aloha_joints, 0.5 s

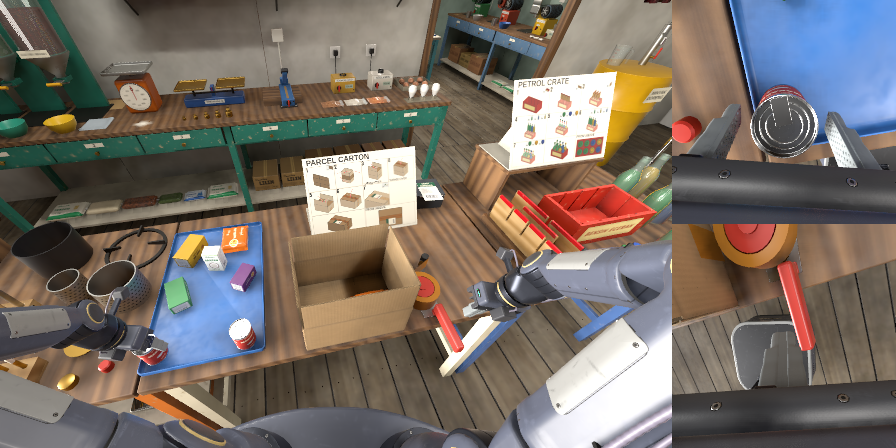R joints 2 16 -32 118 16 38 -43, 372 -325 973, 17 26 -95, 0 -97 -26, 0. L joints 66 25 18 113 -27 23 -33, 324 482 888, 20 -2 -98, -5 -100 1, 78. Torso joints 578. Base. Head 0 45. Camera 53 1 1594, 71 0 -71, 0 -100 0
[1.150, 0.445, 0.308, 1.972, -0.467, 0.397, -0.576, 0.71, 0.028, 0.285, -0.552, 2.068, 0.273, 0.657, -0.759, 0.00, 0.578, 0.000, 0.000, 0.000, 0.000, 0.785]

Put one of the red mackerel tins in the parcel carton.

[1.143, 0.454, 0.297, 1.972, -0.475, 0.386, -0.568, 0.44, 0.027, 0.285, -0.552, 2.068, 0.273, 0.657, -0.759, 0.00, 0.578, 0.000, 0.000, 0.000, -0.001, 0.785]
